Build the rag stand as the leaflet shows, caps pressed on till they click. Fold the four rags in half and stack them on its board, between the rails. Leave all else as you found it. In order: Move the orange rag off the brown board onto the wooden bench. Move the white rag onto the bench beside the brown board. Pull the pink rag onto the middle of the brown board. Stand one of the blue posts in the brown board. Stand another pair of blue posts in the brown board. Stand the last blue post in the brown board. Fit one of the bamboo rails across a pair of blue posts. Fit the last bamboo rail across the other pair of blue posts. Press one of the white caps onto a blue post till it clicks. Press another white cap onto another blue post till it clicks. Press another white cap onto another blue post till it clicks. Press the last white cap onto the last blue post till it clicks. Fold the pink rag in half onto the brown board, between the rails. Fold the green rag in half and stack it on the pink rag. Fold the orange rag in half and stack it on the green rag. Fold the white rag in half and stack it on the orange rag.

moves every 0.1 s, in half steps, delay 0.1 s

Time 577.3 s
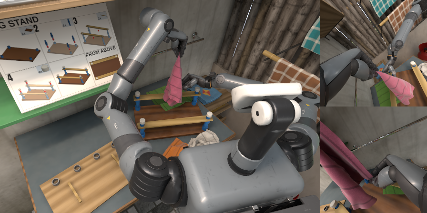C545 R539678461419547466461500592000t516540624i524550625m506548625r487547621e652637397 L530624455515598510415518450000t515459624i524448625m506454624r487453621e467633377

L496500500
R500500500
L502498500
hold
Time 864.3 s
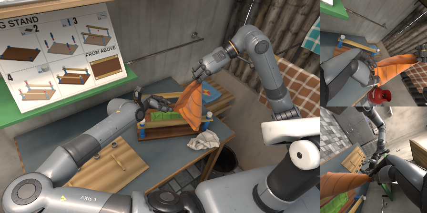C545 R547624412466590527422489439000t514547623i524553625m506554627r487548621e634646387 L519652401595532501513466407026t516475624i525432625m506432625r485431621e439621294

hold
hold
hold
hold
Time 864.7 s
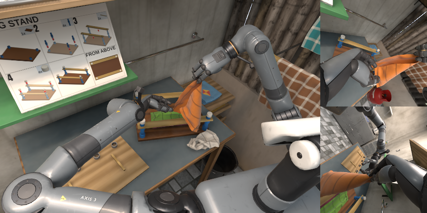C545 R547624412466590527422489439000t514547623i524553625m506554627r487548621e634646387 L519652401595532501513466407026t516475624i525432625m506432625r485431621e439621294

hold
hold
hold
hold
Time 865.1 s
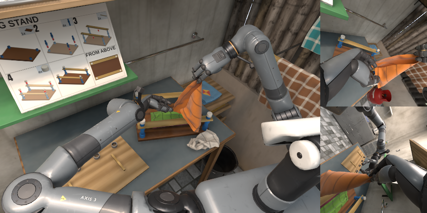C545 R547624412466590527422489439000t514547623i524553625m506554627r487548621e634646387 L519652401595532501513466407026t516475624i525432625m506432625r485431621e439621294

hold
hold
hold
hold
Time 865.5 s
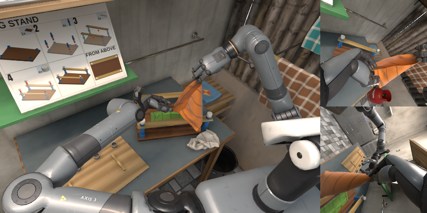C545 R547624412466590527422489439000t514547623i524553625m506554627r487548621e634646387 L519652401595532501513466407026t516475624i525432625m506432625r485431621e439621294

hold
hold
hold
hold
